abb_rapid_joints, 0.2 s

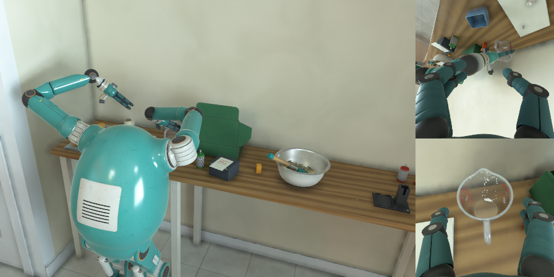R joints 114 17 -90 71 -132 77 7, 654 89 103, 76 -9 -65, -12 -99 0, 126, tips 0 -75 146, 12 74 147, -12 74 146. L joints 71 107 -29 118 -48 57 81, 452 234 297, 38 -62 -69, 74 65 -18, 65, tips 0 41 146, 12 -41 147, -12 -40 146. Torso joints 434. Base. Camera -1157 -725 1027, 85 27 -45, 32 -95 3
T_ROB_R: MoveAbsJ [114.2,17.0,-89.5,71.4,-132.4,76.6,6.6], vmax, fine, tool0;
T_ROB_R: g_MoveTo 126.1;
T_ROB_R: Set_thumb [0.0,-75.2,145.7];
T_ROB_R: Set_index [11.5,74.3,146.5];
T_ROB_R: Set_middle [-11.5,73.9,146.4];
T_ROB_L: MoveAbsJ [70.9,107.2,-29.4,117.8,-48.5,56.8,80.8], vmax, fine, tool0;
T_ROB_L: g_MoveTo 64.7;
T_ROB_L: Set_thumb [0.0,41.4,145.8];
T_ROB_L: Set_index [11.5,-40.5,146.6];
T_ROB_L: Set_middle [-11.5,-40.4,146.3];
Set_torso [434.2];
Set_base [0.0,0.0,0.0];

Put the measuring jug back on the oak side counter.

T_ROB_R: MoveAbsJ [116.4,18.2,-88.1,75.4,-130.7,80.1,7.4], vmax, fine, tool0;
T_ROB_R: Set_thumb [0.0,-75.3,145.6];
T_ROB_R: Set_index [11.5,73.6,146.3];
T_ROB_R: Set_middle [-11.5,74.0,146.3];
T_ROB_L: Set_thumb [0.0,41.1,145.8];
T_ROB_L: Set_index [11.5,-40.8,146.6];
T_ROB_L: Set_middle [-11.5,-40.9,146.2];
Set_base [0.0,-0.1,0.0];
